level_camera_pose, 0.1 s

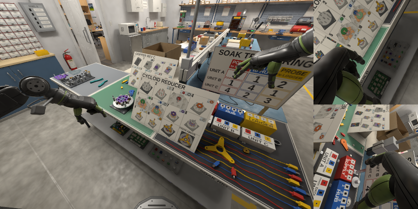R 379 201 375, 19 97 16, -67 1 74, 96, tips 15 -12 123, 23 104 125, 7 106 126, -10 41 66, -21 39 60. L -302 379 331, 0 100 1, -90 0 -43, 57, tips 15 2 124, 15 -96 125, 6 -43 74, -10 -40 66, -21 -39 60. Base. Head 0 41. Camera 1401, 0 66 75, 100 0 0
R595550344519597516433501574096t500500500i500500500m500500500r500500500l500500500 L424595333500600501410500457057t500500500i500500500m500500500r500500500l500500500 B500500500 E500500

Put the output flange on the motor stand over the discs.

R594550344520597516433501574096t500500501i500502500r500500499 L424595333500600500410500457057 B492465519 E501500
